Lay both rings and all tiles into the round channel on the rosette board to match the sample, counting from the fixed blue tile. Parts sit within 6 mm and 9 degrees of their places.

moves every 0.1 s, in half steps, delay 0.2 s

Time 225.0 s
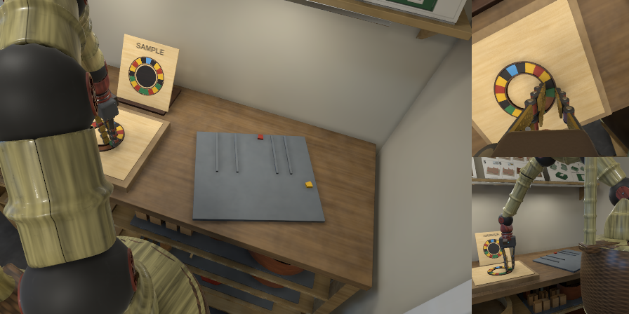C550 R420705434502600499578498437021e439554371

hold
hold
R501496496500500500511
hold
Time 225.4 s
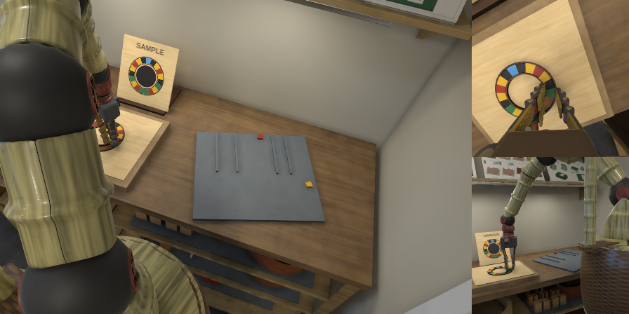C550 R420705434500600500578500437021e440553370

hold
hold
hold
hold
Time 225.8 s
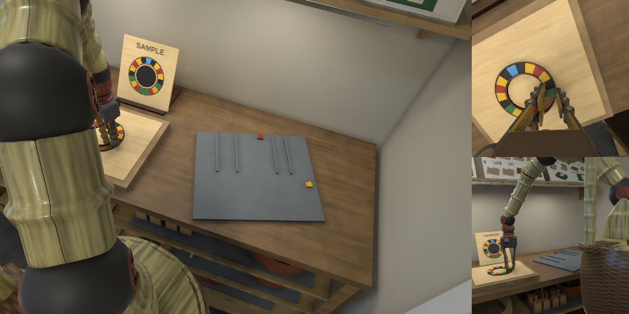C550 R421705434500600500578500437023e440553370

hold
hold
R501492496
R506490496500498500500
R522486493500496500500
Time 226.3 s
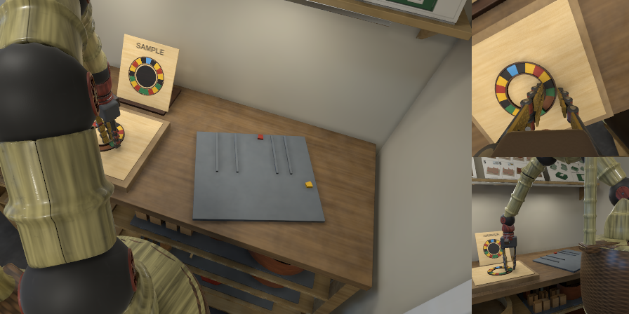C550 R421705434500600500578500437032e440553370

R542484491500494500500
R576484487502488501500
R606488481500484500500
R629494477500480500500
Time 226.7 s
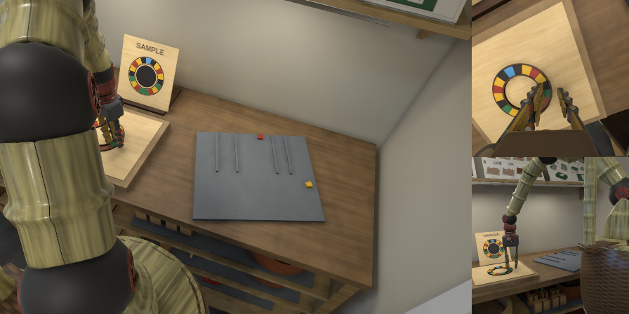C550 R427703433500600500580500440032e445549369

R637496478501478498500
R640496477501478498500
R639496474501478498500
R641496475499478497500
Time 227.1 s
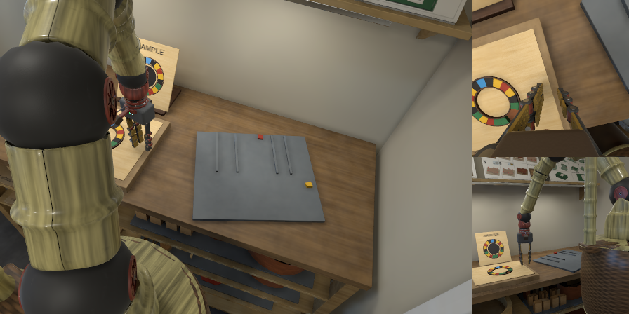C550 R454702429500600500588500453032e462546368

R641496475499478497500
R640496477501478498500
R641498475501478498500
R642498476499478497500
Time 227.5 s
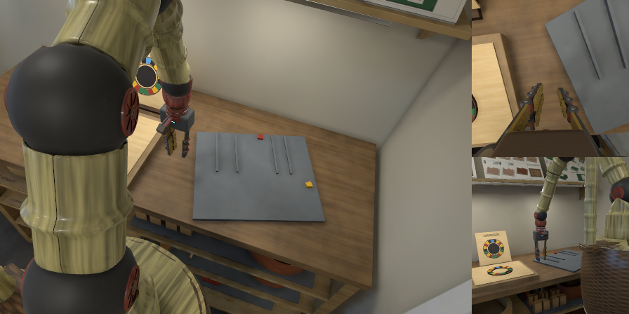C550 R483702424499600500595501468032e479544366

R642496478499478497500
R642496478501478498500
R641496475501478498500
R641496475501478496500
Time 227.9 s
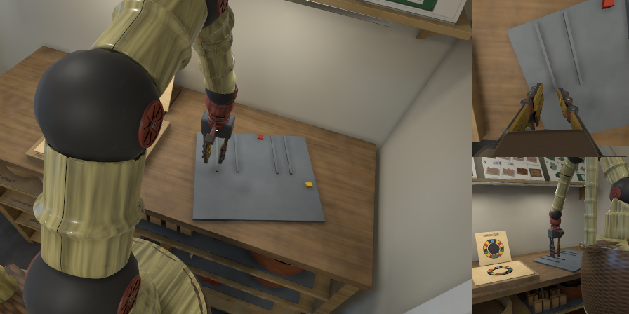C550 R513702420499600500599501483032e496546363

R640496477500478496500
R640498477499478497500
R642496478501478498500
R641500475501478498500
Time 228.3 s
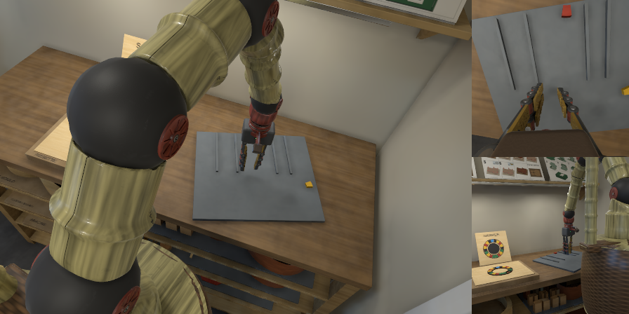C550 R542702416499600500600501500032e513550359

R635504477501478498500
R622510479499480497500
R603514482500484496500
R578516487501488496500
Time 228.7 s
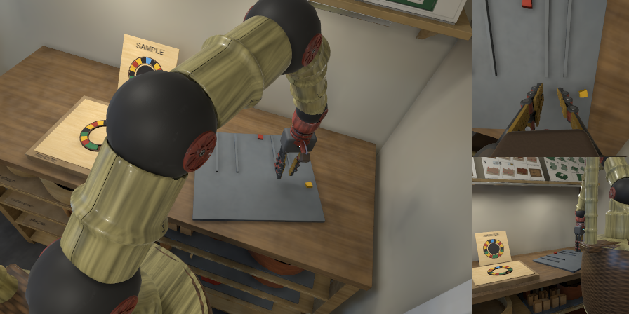C550 R572703411499600500599501516032e528558355

R553516491501490498500
R529510496
R511506498
R501502498
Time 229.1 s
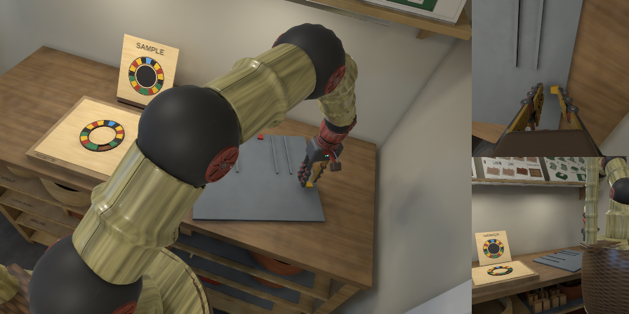C550 R587707409499600500597501524032e535564354

hold
hold
hold
hold
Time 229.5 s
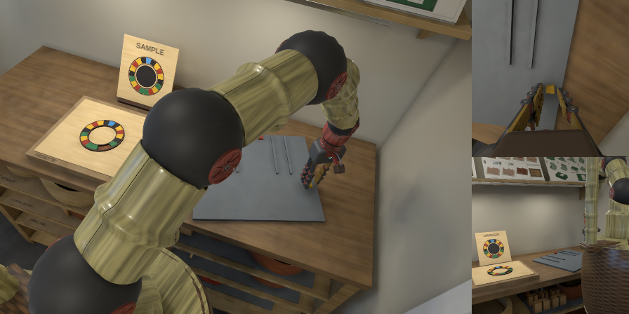C550 R588708409500600500597500524032e535565354

hold
R495498502
hold
hold
hold
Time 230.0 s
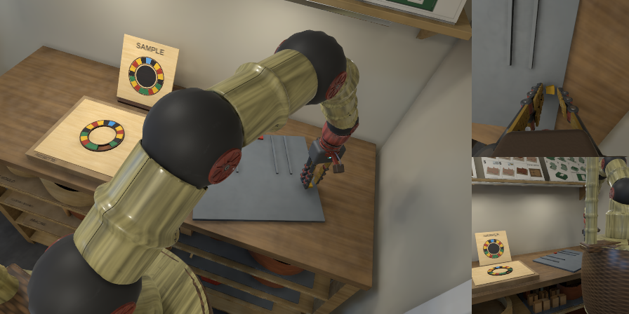C550 R588708409500600500597500524032e535565354

R496502499501496498500
R496508499501492498500
R496512499
R498508499500498500500
R498504499
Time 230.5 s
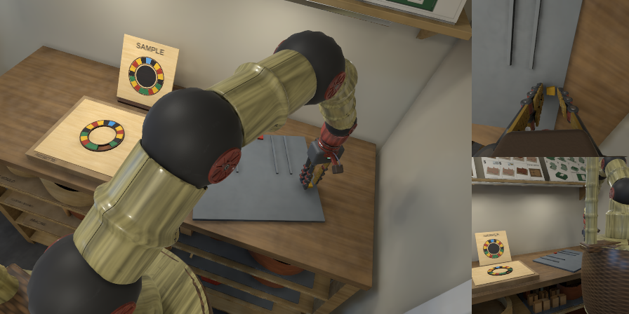C550 R587710409500600500596500528032e535566355

hold
R497496497
hold
hold
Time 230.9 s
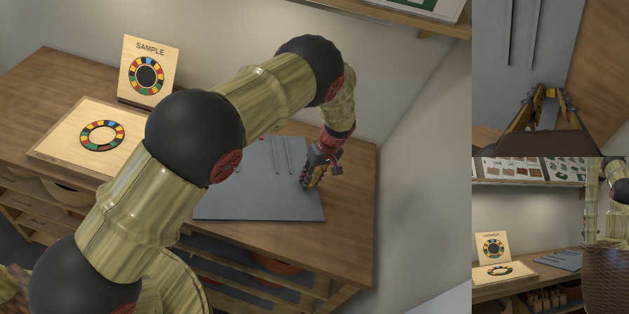C550 R588711409500600500596500528032e535567355

hold
R498496499500500500485
hold
hold
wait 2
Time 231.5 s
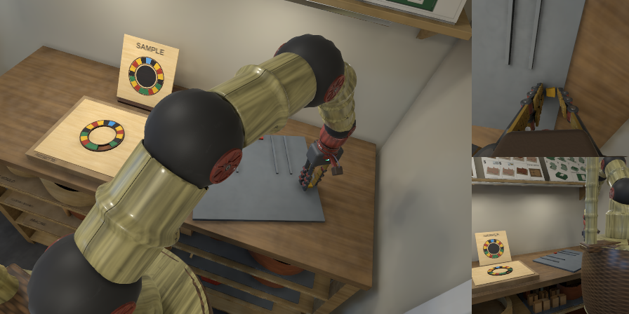C550 R588711409500600500596500528032e535567355

hold
hold
hold
hold
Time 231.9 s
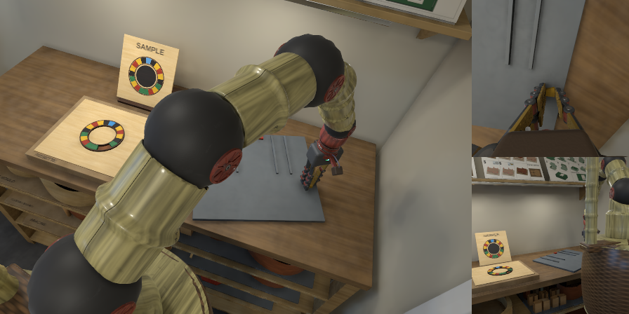C550 R588711409500600500596500528021e535567355

R498498499500500500495
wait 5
R496486499
R494474498
R480460501500504500500
R458452503498508499500
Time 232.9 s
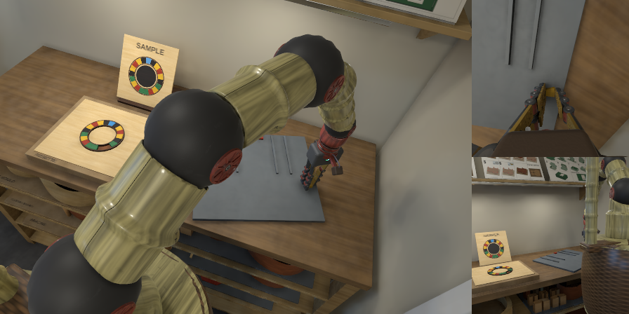C550 R587711409500600500596500528021e535567355

R426456508498516499500
R399466512498522499500
R378482517498526499500
R371492518498528499500
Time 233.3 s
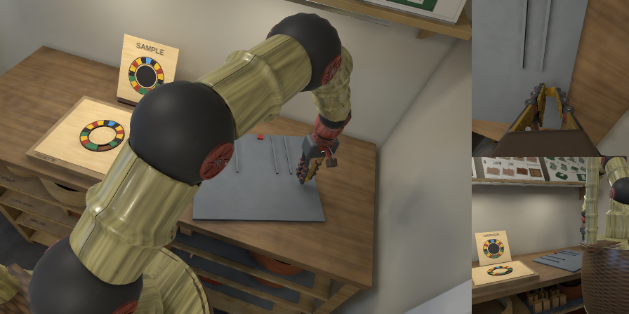C550 R579703410501600500598499522021e529558354

R367498517497528501500
R369498516497528501500
R370496514498530499500
R369496516500530500500
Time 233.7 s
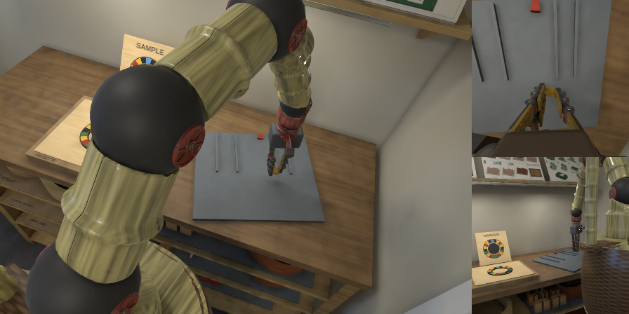C550 R549701414502600498600498500021e511549359

R368498515499530502500
R369498516497528501500
R369496516498528499500
R370496514500530500500
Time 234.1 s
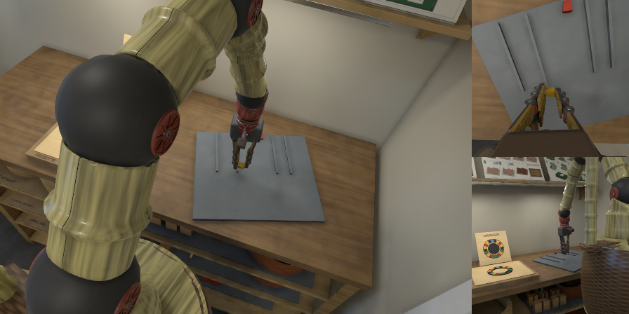C550 R521701418503600497597496478021e495545363

R370498514500530500500
R370496514500528500500
R369496516500528500500
R369496516500530500500
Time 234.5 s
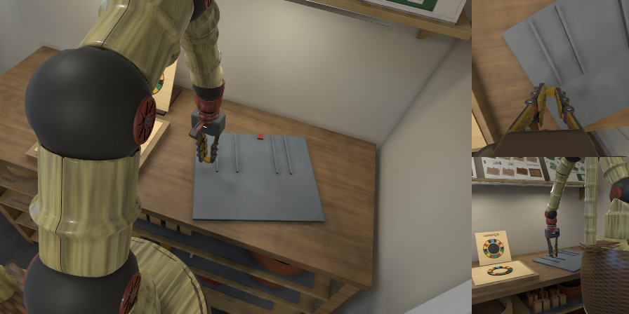C550 R493701421504600495590494458021e478544366

R369498516498530499500
R369496516498530499500
R369496516500528500500
R370496514500528500500
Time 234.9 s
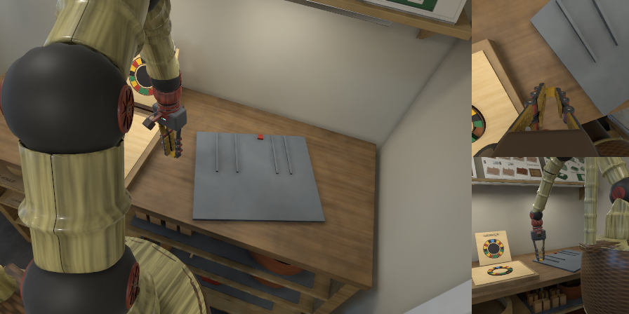C550 R469701424505600493581492442021e466545367

R371496517500528500500
R374498515500528500500
R385500513500526500500
R404502510500522500500
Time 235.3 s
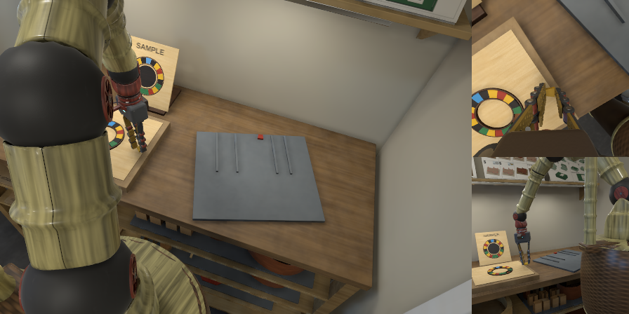C550 R442701427506599492567490426021e450548369

R428502509500516500500
R450502506502512501500
R471500502501508503500
R487498501
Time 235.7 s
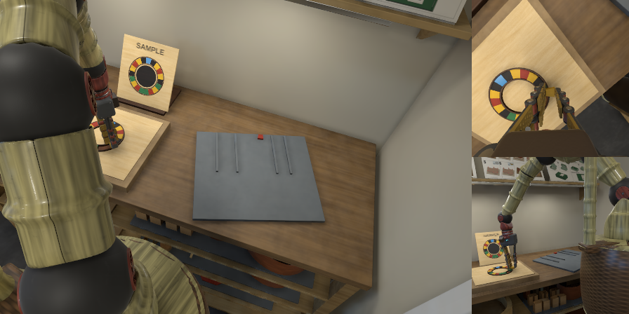C550 R419702430507599490553488416021e437554370

hold
R501498498500500500500
hold
hold
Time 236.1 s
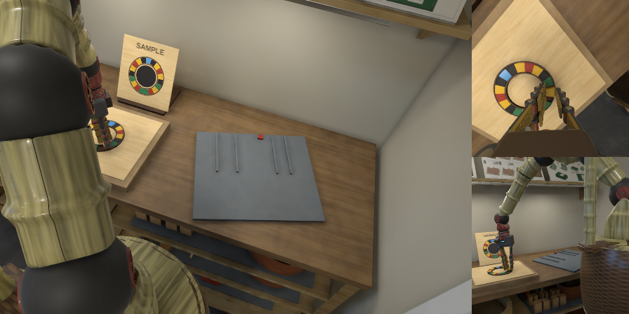C550 R416702430505599491551489415021e436554370

hold
hold
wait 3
R502494494
hold
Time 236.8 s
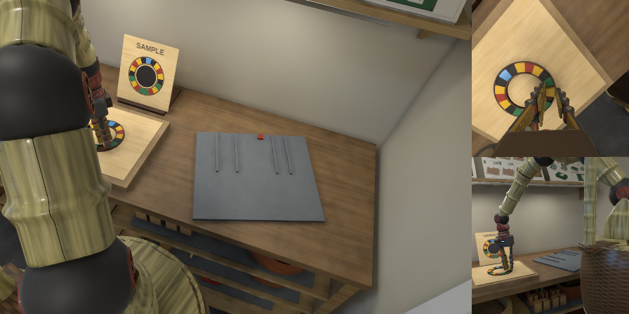C550 R416703431505599491551489415021e436554370

hold
hold
R503502497
R503506497
R501506496
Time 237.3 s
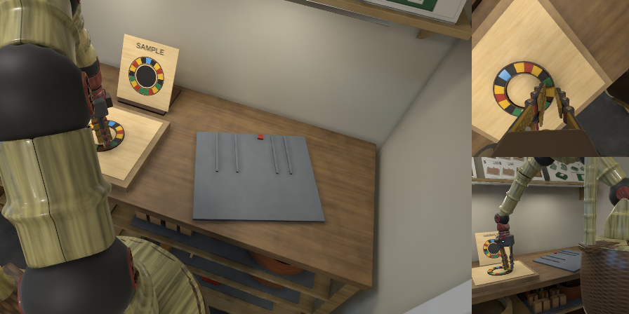C550 R417702430505599491551489415021e436554370

R499504497
R498502499
R499498502503500499500
R500498500507498503500
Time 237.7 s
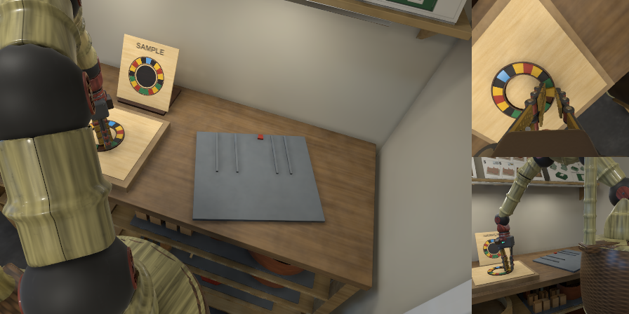C550 R417704430505599491551489415021e436555371

R503498497510496506500
R506498496512496507500
R506498496510496506500
R501498496507498505500
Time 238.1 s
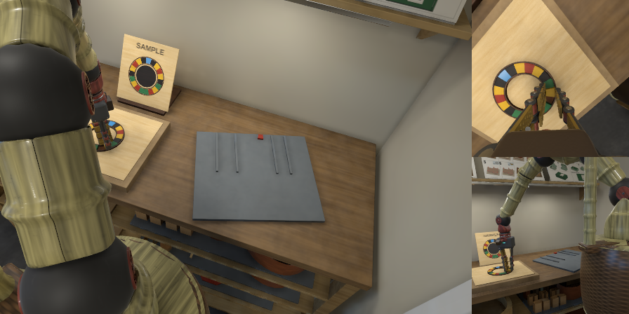C550 R417705431504600495552494415021e437554370

hold
R501496496
hold
R501496496500500500511
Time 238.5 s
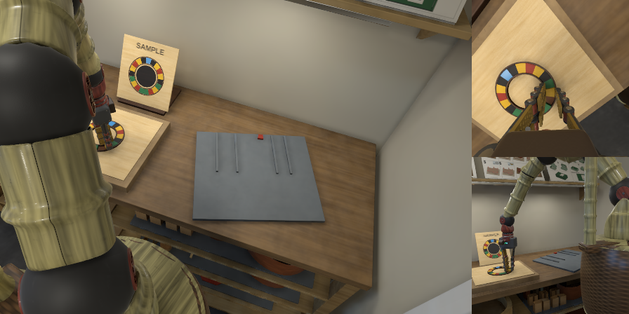C550 R417705430500600500554500416021e438552368

hold
hold
hold
hold
hold
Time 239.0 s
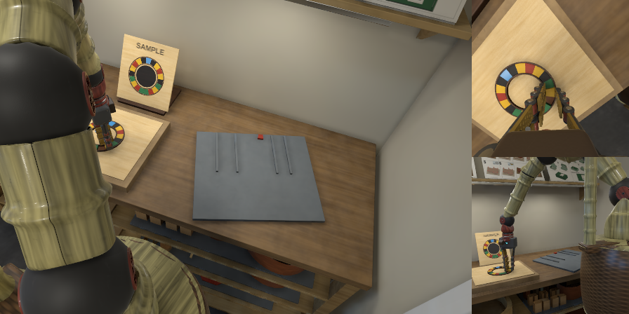C550 R417705430500600500554500416022e438552368

hold
hold
R501494498
R505490498
R519484501500502500500
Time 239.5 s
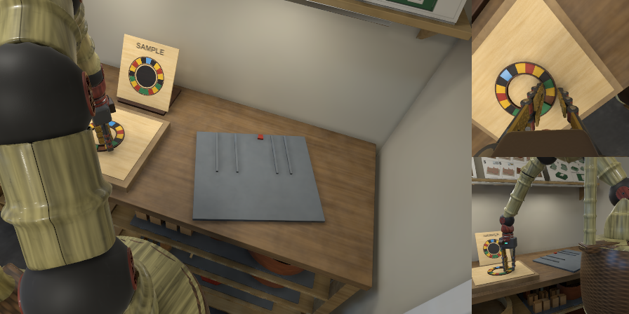C550 R417705430500600500554500416032e438552368

R541484505500506500500
R574486514500510500500
R602488520500514500500
R621490525500516500500
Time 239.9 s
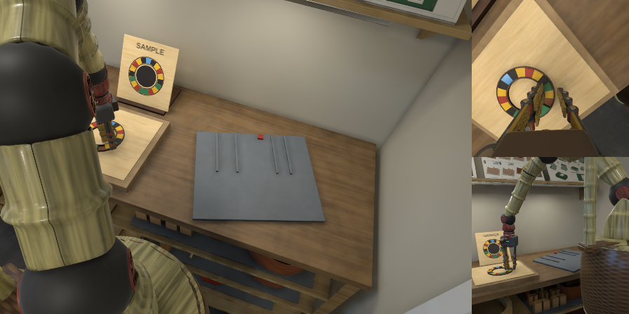C550 R421703431500600500552500415032e441551368

R631494527500516500500
R634496526501518498500
R634496526501518498500
R632496525501518498500
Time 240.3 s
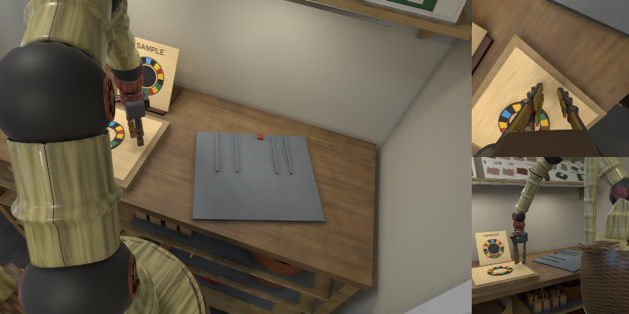C550 R445702437500600499543500410032e455550371

R634498526501518498500
R635496529501518498500
R635496527501518498500
R634496526501518498500
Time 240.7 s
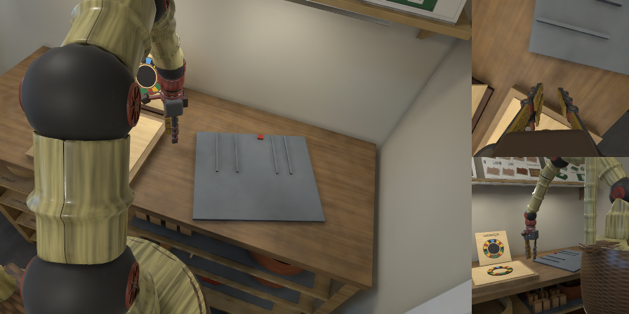C550 R477702444500600500528500404032e475554375

R632496525501518498500
R632496525501518498500
R634496526501518498500
R631500527501518498500
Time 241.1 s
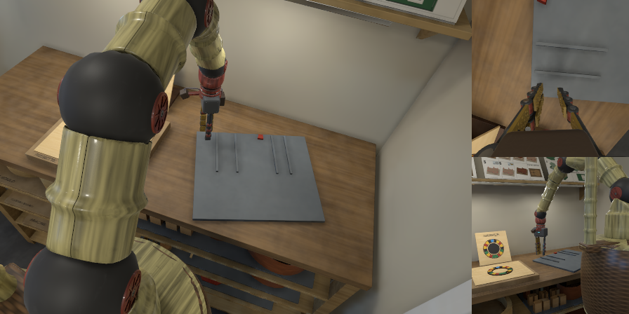C550 R505702451499600499515499401032e490560377

R627504526501516498500
R616510521501514498500
R600514519503514499500
R574516514503510499500
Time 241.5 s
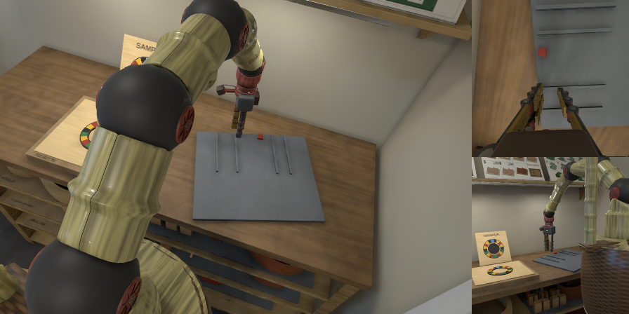C550 R533703457499600499503499400032e505571379

R550514509501506496500
R529510503501504496500
R513506501
hold
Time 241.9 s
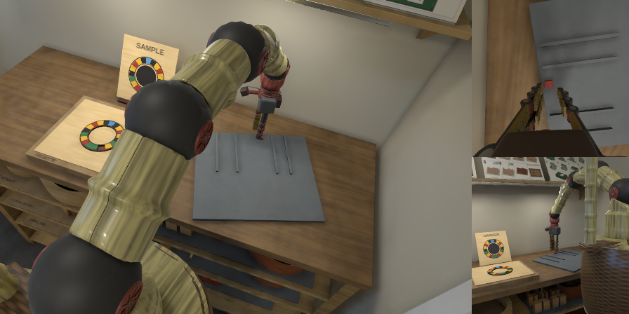C550 R547707460499600499496499400032e510579380

hold
hold
R503502497502502501500
R504508500502504501500
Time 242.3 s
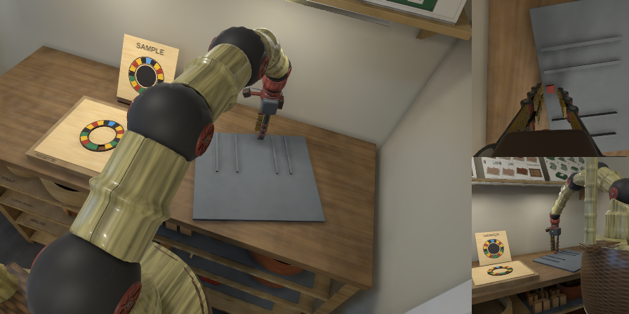C550 R548708461500600500495500400032e511581380

R505512498
R503510497
R501504496
hold
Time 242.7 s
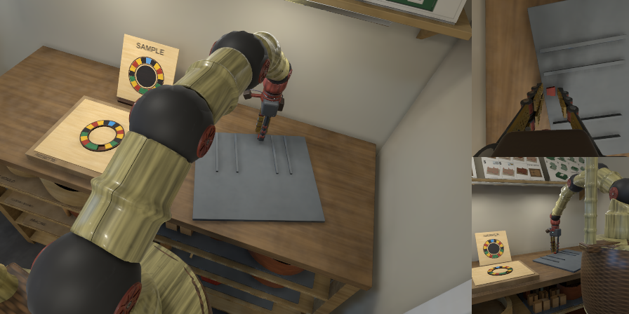C550 R549711461500600500494500400032e512583380

hold
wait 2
R499496497500500500485
hold
hold
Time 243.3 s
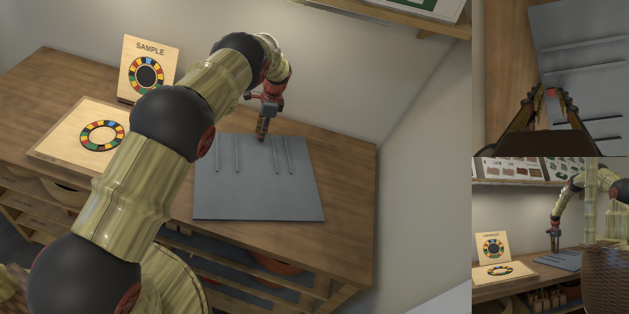C550 R549711461500600500494500400032e512583380

hold
hold
R501496496
hold
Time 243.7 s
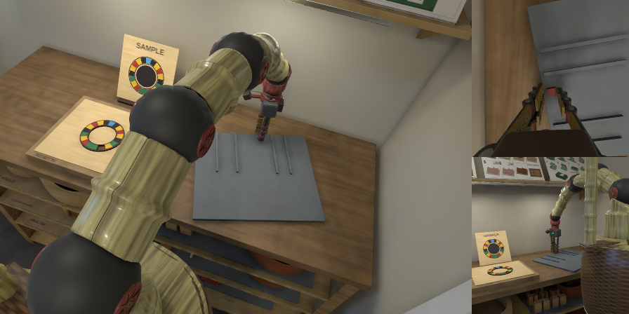C550 R549711461500600500494500400021e512583380

hold
R500496496500500500495
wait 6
R499486497
R497474497
R481458493500498500500
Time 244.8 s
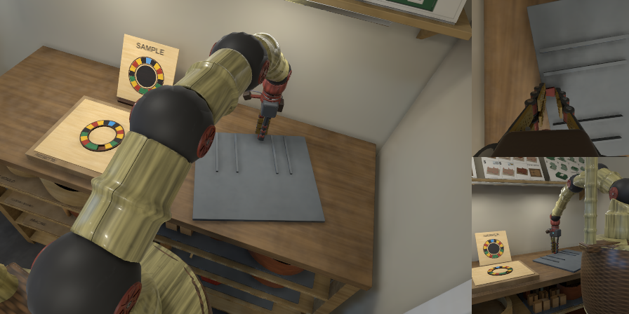C550 R549711461500600500494500400021e511583380

R458454486
R424456479498496499500
R395466472497494501500
R375482469496492500500
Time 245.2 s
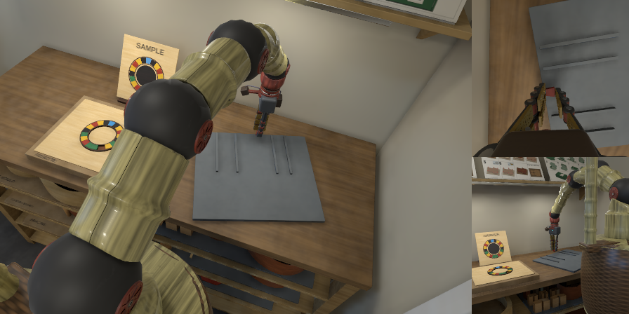C550 R543703460500600500495500400021e506572379

R367492468496492500500
R363498466496492500500
R363498466496492500500
R362498464495492502500
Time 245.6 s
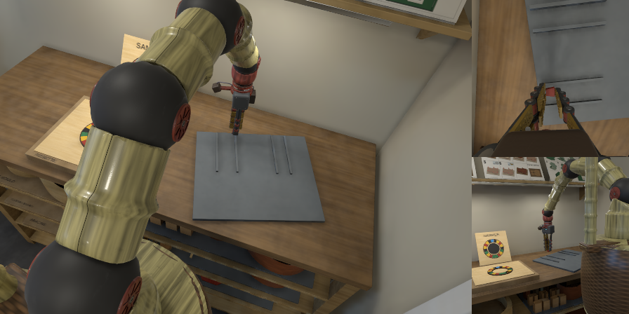C550 R520700454501600499500499400021e495563377

R362496464495492502500
R363496466497492501500
R363496466497492501500
R361496465497492503500
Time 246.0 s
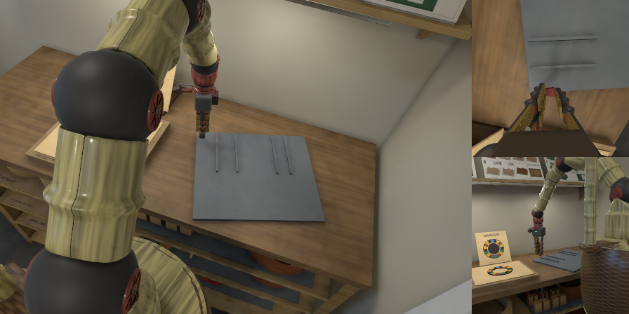C550 R487700446502600496507495400021e475554376

R362496464495492502500
R361496465495492502500
R363496466495492502500
R363498466497492501500
